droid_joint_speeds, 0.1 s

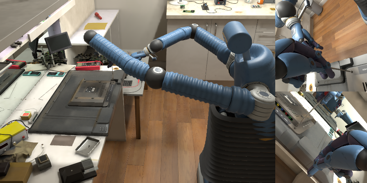R joints 119 64 -92 124 49 -61 64, 772 -268 86, 34 5 -94, 93 13 35, 1, tips 16 30 144, 15 57 142, 6 35 82, -9 31 70. L joints 119 -4 -77 33 124 -108 -107, 907 -146 178, 10 -16 -98, 88 48 1, 0, tips 17 -52 142, 24 -37 140, 6 -47 143, -9 -36 58. Torso joints 117. Camera 533 1428 952, 10 -85 -52, -99 -10 -3

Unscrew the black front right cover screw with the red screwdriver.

[0.00, -0.01, 0.00, 0.00, 0.00, 0.00, 0.00, 0.99, 0.000, 0.000, 0.000, 0.000, 0.000, 0.000, 0.000, 0.000, 0.000, 0.000, 0.000, 0.000, 0.00, 0.01, 0.00, 0.01, 0.00, 0.00, 0.00, 1.00, 0.000, 0.000, 0.000, 0.000, 0.000, 0.000, 0.000, 0.000, 0.000, 0.000, 0.000, 0.000, 0.000]
